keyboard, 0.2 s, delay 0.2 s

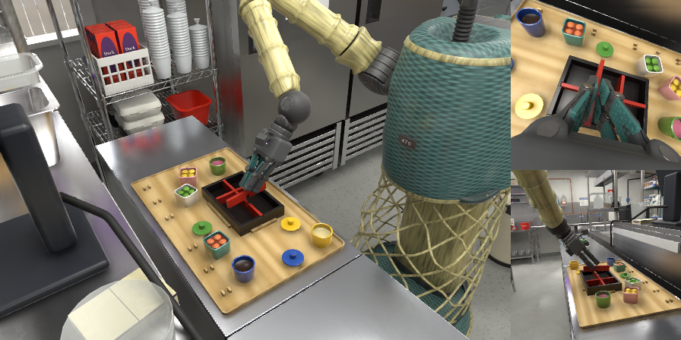R -35 648 862, -51 79 -34, -56 0 83, 7. Base. Camera 739, -2 57 82, 100 4 0

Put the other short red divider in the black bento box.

> a1 f4 s1 x7
